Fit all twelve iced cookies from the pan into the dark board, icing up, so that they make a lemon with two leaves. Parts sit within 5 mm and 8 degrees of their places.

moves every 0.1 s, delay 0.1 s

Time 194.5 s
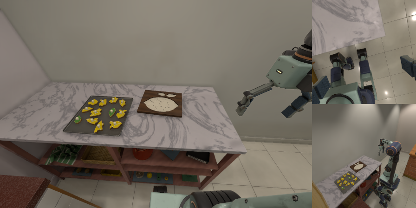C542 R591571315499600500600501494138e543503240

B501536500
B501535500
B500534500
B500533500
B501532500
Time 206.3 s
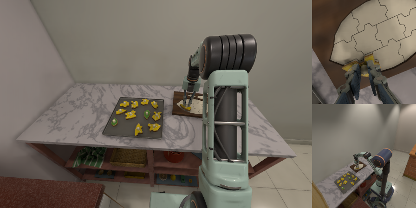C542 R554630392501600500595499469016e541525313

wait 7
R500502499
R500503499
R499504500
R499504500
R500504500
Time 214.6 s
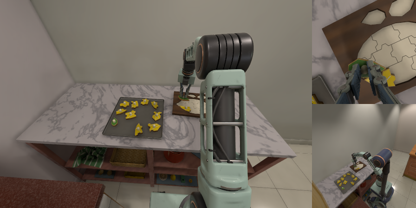C542 R556622409504599516597500476016e545527315

R558500525500474499500
R556503524500475500500
R550505522500478500500
R540507518501482499500
R527508513501488499500
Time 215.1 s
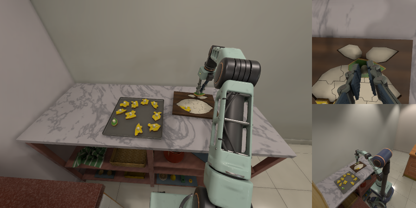C542 R585623422496599516598501521016e565548327

R514508507501493500500
R506509503
R501508501
R500507501
R500506500
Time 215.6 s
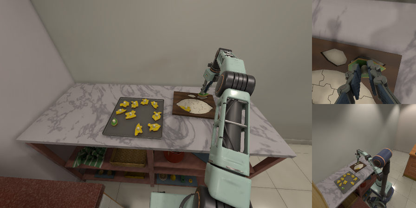C542 R591628425494598516595501530016e568554330

R500504500500500499500
R500501500
hold
hold
R500501500
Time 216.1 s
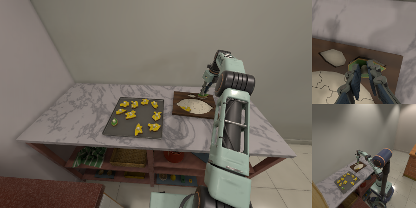C542 R591629425495599516595500530016e568554329

R500501501
R500502501
R500503501
R500504500
R500504500
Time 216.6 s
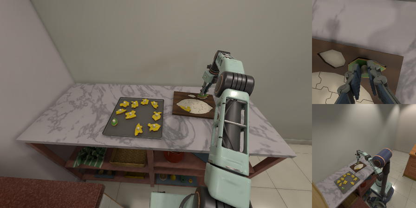C542 R591630425495599516595500530016e568555330

R500504500
R500504500500499500500
R500504500
R500504500
R500503500
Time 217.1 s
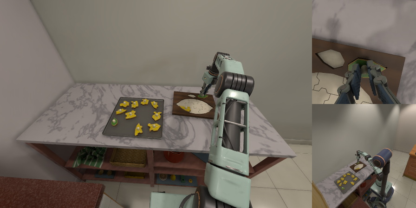C542 R591633425495599516595500531016e568555330

hold
R500500500
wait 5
R500500500500500500511
hold
hold
hold
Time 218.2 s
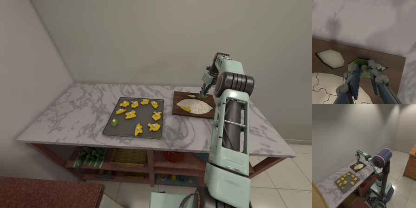C542 R591633425495599516595500531027e568555330

R500499500
R500498500
R500494500
R499487500
R496481499500501500500
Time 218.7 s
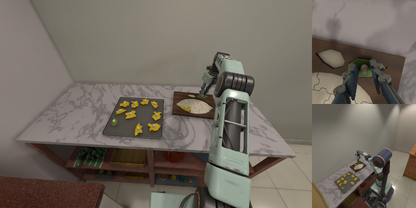C542 R591631425495599516595500531027e568555330

R490479496500502500500
R480479492500504500505
R467483487500506500500
R455489482500508500500
R446495478500510500500
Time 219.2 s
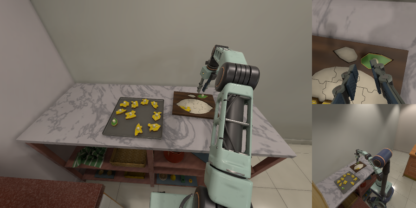C542 R580621420496598517597500523032e559539322

R441498477500511500500
R439499476499511501500
R438500475499511501500
R439500476500511500500
R439500476500511500500
